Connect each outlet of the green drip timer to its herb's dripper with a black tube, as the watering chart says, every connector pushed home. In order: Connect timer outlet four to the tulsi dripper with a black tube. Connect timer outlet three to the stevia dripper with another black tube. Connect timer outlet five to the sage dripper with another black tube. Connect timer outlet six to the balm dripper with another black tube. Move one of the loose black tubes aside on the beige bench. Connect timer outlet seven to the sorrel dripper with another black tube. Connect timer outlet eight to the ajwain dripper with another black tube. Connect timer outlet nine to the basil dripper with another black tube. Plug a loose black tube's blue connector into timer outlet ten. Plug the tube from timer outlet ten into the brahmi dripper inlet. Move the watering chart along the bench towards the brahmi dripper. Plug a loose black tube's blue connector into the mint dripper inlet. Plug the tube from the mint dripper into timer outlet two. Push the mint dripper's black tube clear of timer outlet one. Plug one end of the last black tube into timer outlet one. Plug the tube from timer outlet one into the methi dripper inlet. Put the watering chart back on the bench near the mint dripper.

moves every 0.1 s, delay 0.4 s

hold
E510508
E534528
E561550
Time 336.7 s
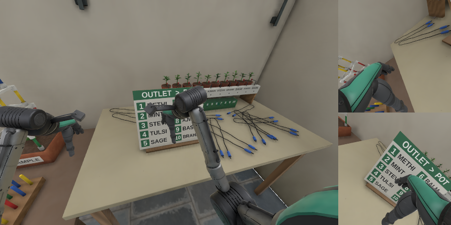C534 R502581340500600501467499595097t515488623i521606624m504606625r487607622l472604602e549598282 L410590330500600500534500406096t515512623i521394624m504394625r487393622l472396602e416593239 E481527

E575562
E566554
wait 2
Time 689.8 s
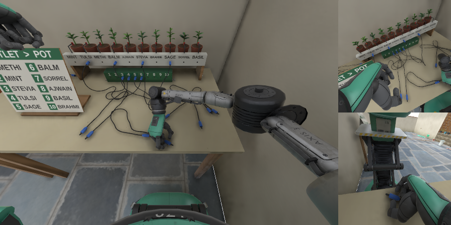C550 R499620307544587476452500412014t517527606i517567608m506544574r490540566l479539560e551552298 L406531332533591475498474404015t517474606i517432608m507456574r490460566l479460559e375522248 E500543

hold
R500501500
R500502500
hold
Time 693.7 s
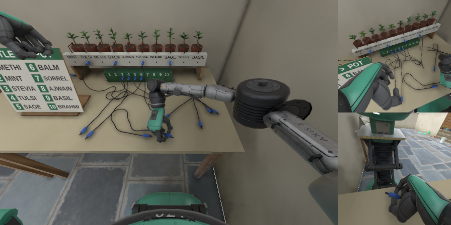C550 R499612312546587480452506412003t518534606i518558608m507545563r490543556l478542551e551547299 L409539334544586475503471404015t517474606i517432608m507456574r490460566l479460559e374524246 E500543

R514495515510499496500 L536534490504495493500
R515495514510499495500 L537533488504497495500
R516495514509500495500 L537532487504498496500
R515495514509499496500 L537532486505499497500
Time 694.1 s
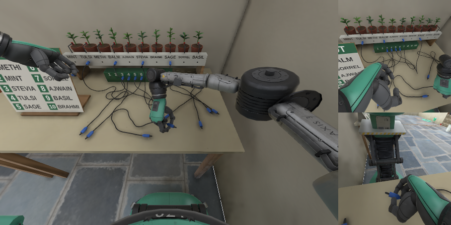C550 R503606320551585492453520414003t518534606i518558608m507545563r490543556l478542551e552541301 L421555333561577483510470405015t517474606i517432608m507456574r490460566l479460559e372528238 E500543

R516495514509499497500 L536533486506501499500
R516493515509499497500 L535533486506502501500
R516490517508499497500 L533534486506503503500
R515487518508499496500 L531536486506504504500
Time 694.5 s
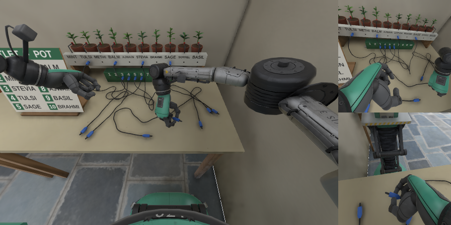C550 R509604327557582505456535418003t518534606i518558608m507545563r490543556l478542551e555536301 L437569329568573490513475404015t517474606i517432608m507456574r490460566l479460559e371530233 E500543

R514482520507499497500 L529538487507506506500
R514477523506499498500 L526540488508507508500e503508521
R512471525505499498500 L521541489508507510500e505508523
R510468525504499498500 L515539492508507511500
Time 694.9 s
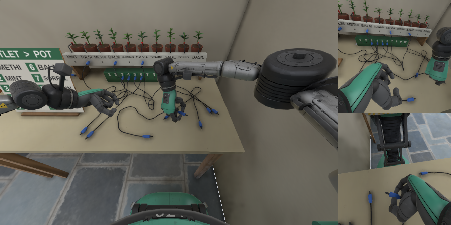C550 R516601334560578516459547422003t518534606i518558608m507545563r490543556l478542551e559532301 L452583324567574494510483402015t517474606i517432608m507456574r490460566l479460559e372532234 E500543

R506473520502499499500 L509531494506506509500
R503482513 L503520497504504506500
R500491506t500505498i502493496 L500509499502502503500
Ri501493496
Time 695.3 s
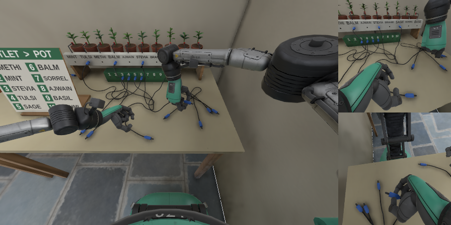C550 R522591344563574523461556426003t518534606i518558608m507545563r490543556l478542551e560527301 L462600319558581496502494400015t517474606i517432608m507456574r490460566l479460559e373535243 E500543

L500500500
hold
hold
hold
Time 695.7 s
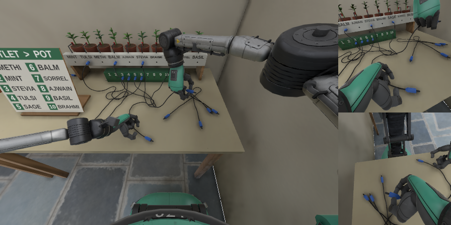C550 R523583350563574525462557427003t518534606i519558608m507545563r490543556l478542551e557523301 L465610317550586498496500400015t517474606i517432608m507456574r490460566l479460559e375538247 E500543

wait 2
L506503498500506500500
L511506496501512500500
L514508495500516500500
L513508495500516500500
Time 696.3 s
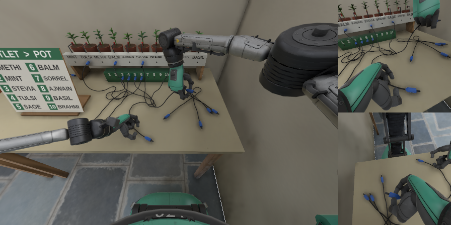C550 R523583350563573525463557427003t518534606i518557608m507545563r490543556l478542551e557523301 L465610317550586498496500400015t517474606i517432608m507456574r490460566l479460559e375538247 E500543

L514507494500516500500
L514507494500515500500
L514508494500515500500
L512508495500514500500e510492522
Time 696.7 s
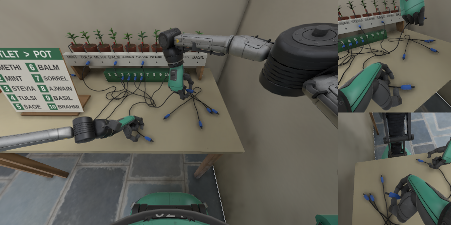C550 R523583350563573525463557427003t518534606i518557608m507545563r490543556l478542551e557523301 L469613315549587489478500402015t517474606i517432608m507456574r490460566l479460559e376539251 E500543

L508510497501509500500
L503511499
L500511499500501500500
L499506500
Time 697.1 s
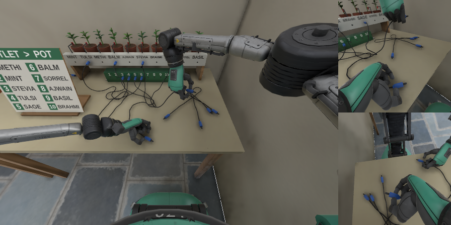C550 R523583350563573525463557427003t518534606i518557608m507545563r490543556l478542551e557523301 L475616312545587479457500410015t517474606i517432608m507456574r490460566l479460559e378538258 E500543

L500503500
hold
hold
hold
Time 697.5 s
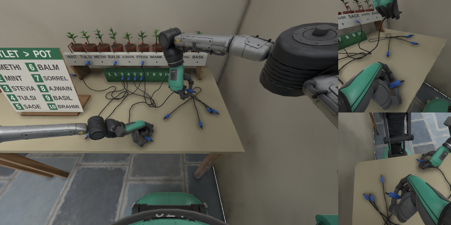C550 R523583350563573525463557427003t518534606i518557608m507545563r490543556l478542551e557523301 L476620312544587477452501412015t517474606i517433608m507456574r490460566l479460559e381537263 E500543

Lt499499501
hold
hold
hold
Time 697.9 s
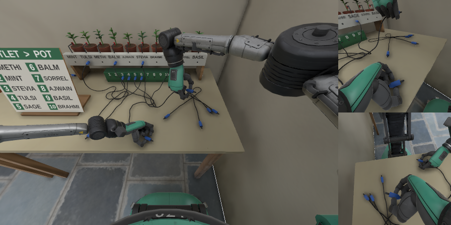C550 R523583350563573525463557427003t518534606i518557608m507545563r490543556l478542551e557523301 L476620312544587477452501412015t518474606i517433607m507456574r490460566l479460559e381537263 E500543

hold
hold
hold
hold
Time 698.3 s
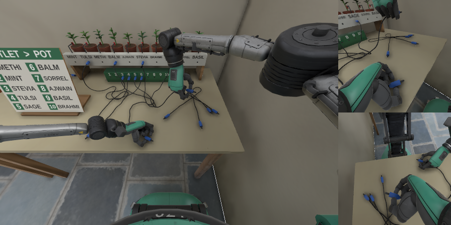C550 R523583350563573525463557427003t518534606i518557608m507545563r490543556l478542551e557523301 L476620312544587477452500412014t518474606i517433608m507456574r490460566l479460559e381537263 E500543

hold
Lt499499501i499499500
Li499499501
hold
Lt498499501
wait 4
Lt499500501
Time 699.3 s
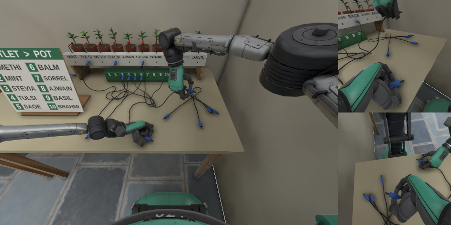C550 R523583350563573525463557427003t518534606i518557608m507545563r490543556l478542551e557523301 L476620312544587477452501412014t517474607i517432608m507456574r490460566l479460559e381537263 E500543

hold
hold
hold
hold
Li499500500
Lt499500500
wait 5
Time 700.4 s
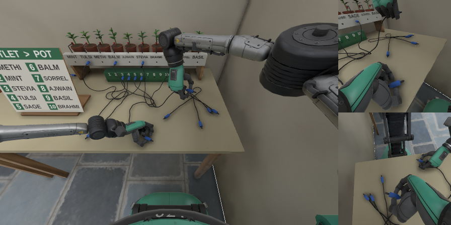C550 R523583350563573525463557427003t518534606i518557608m507545563r490543556l478542551e557523301 L476620312544587477452500412014t517474607i517432608m507456574r490460566l479460559e381537263 E500543

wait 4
Li500500499
Lt499499501
hold
Li500500501
Lt498499501i500500501
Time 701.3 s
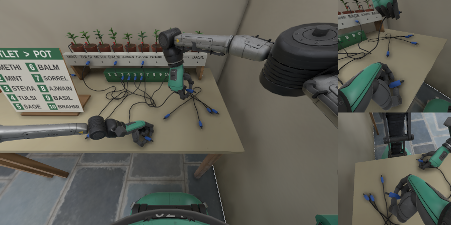C550 R523583350563573525463557427003t518534606i518557608m507545563r490543556l478542551e557523301 L476620312544587477452501412015t517474606i517432608m507456574r490460566l479460559e381537263 E500543

hold
hold
hold
hold
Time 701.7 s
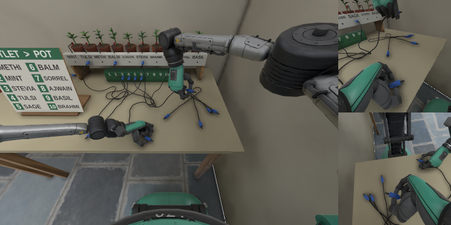C550 R523583350563573525463557427003t518534606i518557608m507545563r490543556l478542551e557523301 L476620312544587477452500412014t517474606i517432608m507456574r490460566l479460559e381537263 E500543

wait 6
Lt499500500
hold
hold
hold
hold
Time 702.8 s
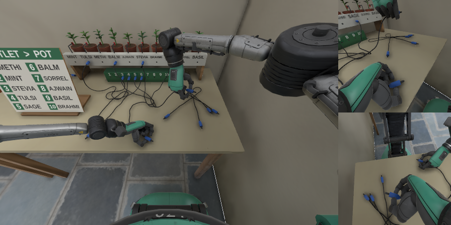C550 R523583350563573525463557427003t518534606i518557608m507545563r490543556l478542551e557523301 L476620312544587476452500412014t517474607i517432608m507456574r490460566l479460559e381537263 E500543

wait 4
Lt498500501
hold
Lt499498501i500502500
Lt500495500i500505500
hold
Li501505500
Rt501504499 Li501505500
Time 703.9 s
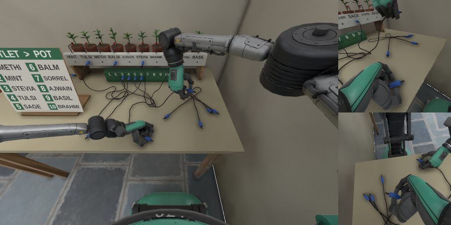C550 R523583350563573525463557427003t518534606i518557608m507545563r490543556l478542551e557523301 L476620312544587477452500412014t517474606i517433608m507456574r490460566l479460559e381537263 E500543

Lt500498500i501505500
L499502499i500505500
Lt499497500i500505500
Lt499499500i500501500
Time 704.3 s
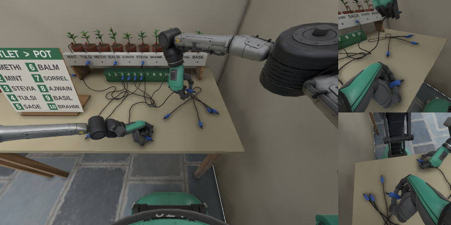C550 R523583350563573525463557427003t518534606i518557608m507545563r490543556l478542551e557523301 L476620312544587477452501412007t518469606i518438608m507456574r490460566l479460559e381537263 E500543

Lt500494497i501506497m500500498r500500498l500500499
Lt501488495i502510494m500500497r500500497l501500497
Lt501487494i503512493m500500497
Rt500506497 Lm500500497r500500497
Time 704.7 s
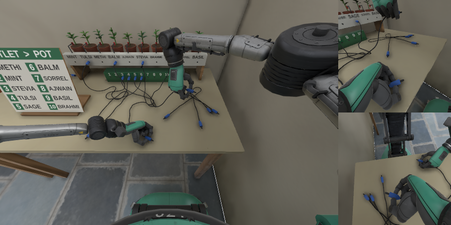C550 R523583350563573525463557427003t518533607i518557608m507545563r490543556l478542551e557523301 L476620312544587477452501412004t518468606i518442608m507456574r490460566l479460559e381537263 E500543

Li500512494m500500497r500500497l500500498
Li494509495m500500497l500500498
Lm500500497r500500497l500500498
Lt502488494i496511494m500500497l500499498
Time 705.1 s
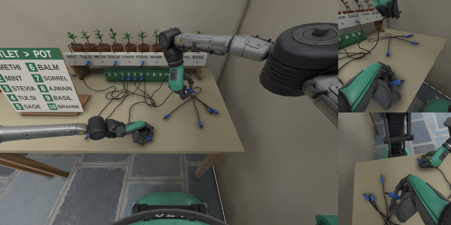C550 R523583350563573525463557427003t518533607i519557607m507545563r490543556l478542551e557523301 L476621312544587477452501412001t518466605i524444607m507456571r490460563l479460557e381537263 E500543

Lt501488494i501513493m500500497r500499497l500499498
hold
Lm500500497l500499498
L499501500m500499498r499499499
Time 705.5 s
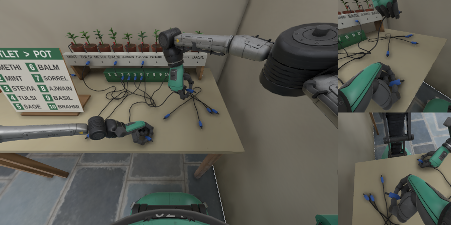C550 R523583350563573525463557427003t517533607i519557607m507545563r490543556l478542551e557523301 L476620312544587477452501412001t518465606i519443608m507456568r491460560l479460554e381537263 E500543

L499499500
L499497500
L500491500t501489495i502512494m500499499r500499499
R501499500 L500485500t501493497i501509496
R502497501501498500500 L500479502499499500500t501495498i501507497r500499499
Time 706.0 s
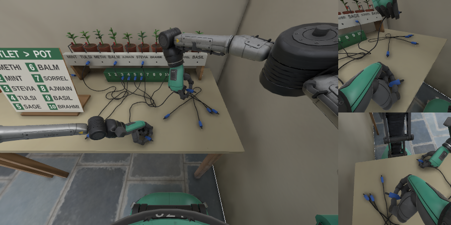C550 R523583350563573525463557427003t517533607i519557607m507545563r490543556l478542551e557523301 L476620312544587477452501412001t517465606i519443608m507456564r490459557l478459552e381537263 E500543

R503494503502496499500 L499475505499497501500r500499499
R505490505503494498500 L498468508498494501500
R506487506503491497500 L496462511497492502500
R508484507503488496500 L495459513496489502500t501493497i502509496
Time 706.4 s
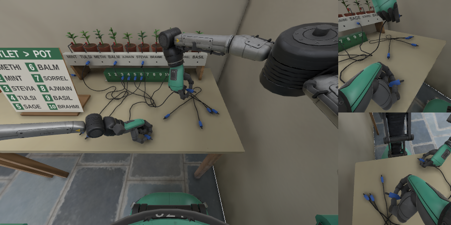C550 R524583350563573525463557427003t517533607i519557607m507545563r490543556l478542551e557523301 L476616312544587477452500412002t517466606i518443609m507455563r490458556l478459551e380536262 E500543

R510482507503485496500 L494459514496485502500t501491496i502510495
R511481506503484496500 L494465514496483502500t501490495i502511494e498488496
R511481505503484496500 L494471513496482502500t502489494i502512493
R511482505502484496500 L493476512496482501500t502487493i503513492
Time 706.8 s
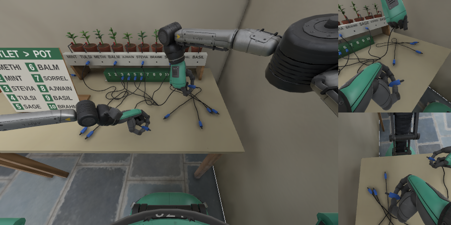C550 R526578353562570535473561426003t517533607i519557607m507545563r490543556l478542551e558521301 L474602316544587478461496408003t517466606i518443609m507454563r490457556l478459551e378532258 E500543

R511482505502484496500t502506497i501495498 L493479511497482501500
R510481505502484496500 L493482511497483501500
R510481505501485496500 L494484510497483500500t502489495i503512493
R510481505501486496500 L494485510497482500500t501490495i502511494
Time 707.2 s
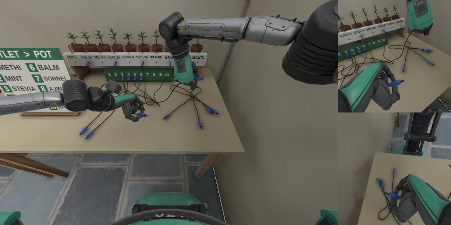C550 R530571357556565551494565424003t517533607i519557607m507545563r490543556l478542551e563515300 L472588322547587484486490402002t517466606i518443609m507454563r490457556l478459551e377528256 E500543

R510479506501486496500 L494485510497482500500t501494497i501507496l500499499
R509477507501486496500 L494484511498482500500
R509476509501486496500 L494484512498482500500
R509472512500486496500 L494481513498483500500t501494498e506488510
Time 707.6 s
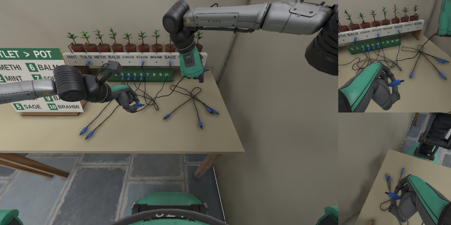C550 R534563360546561564514566426003t518533607i519557608m507545563r490543556l478542551e568510298 L469581327550586493511486402002t517466606i518443608m507454563r490457556l478459551e377526257 E500543

R508470514500488495500 L495479514499484500500
R506474513500492496500 L496480513500487500500
R503481510499495497500 L498485509500492500500
R501489505 L499491505500496500500
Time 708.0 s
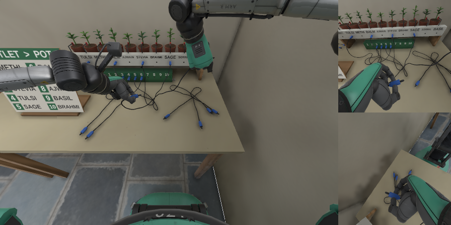C550 R537553363535558573533565432003t518533607i519557608m507545563r490543556l478542551e573505295 L466574332551586504537482409002t517466606i518443609m507454563r490457555l478458550e379524259 E500543

hold
hold
L500499499
hold
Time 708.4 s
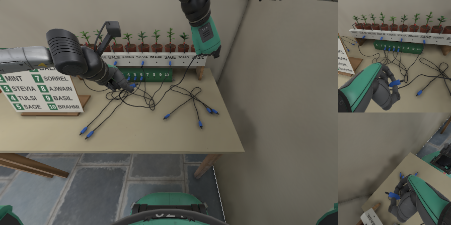C550 R539543369530558576543562435003t518533607i519557608m507545563r490543556l478542551e572501293 L464567337550586511551482416003t517466607i518443609m507454563r490457555l478458550e381519263 E500543

hold
L500500500
B503500500
R500500500500499500500 B510502500
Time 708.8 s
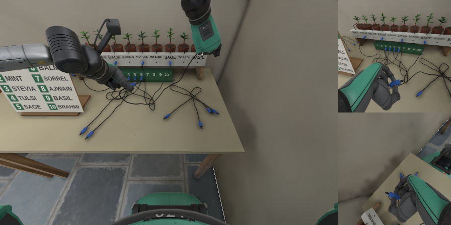C550 R539543368530558576543562435003t518533607i519557608m507545563r490543556l478542551e572501293 L464566337550586512551482416003t517466607i518443609m507454563r490457555l478458550e382519263 E500543

B517504500
B523505500
B528505501
B533506501
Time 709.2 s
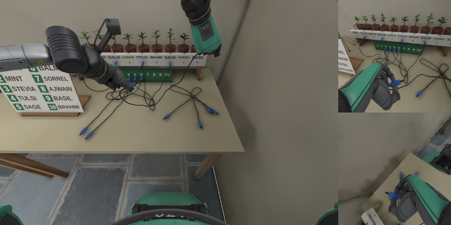C550 R539543369530558576543563435003t518533607i519557608m507545563r490543556l478542551e572501294 L464566338550586512551482416003t517466607i518443609m507454563r490457555l478458550e382519264 E500543

B536507500
B537508500
R500500501 B537508500
B535507501
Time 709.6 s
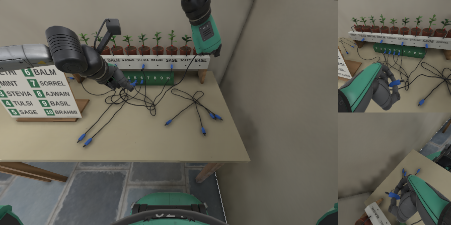C550 R539543369529558576544562436003t519533607i519557608m507545563r490543556l478542551e573501292 L464566337550586512551482416003t517466607i518443609m507454563r490457555l478458550e382519262 E500543

B533507501
B528506500
B523505500
B516503500
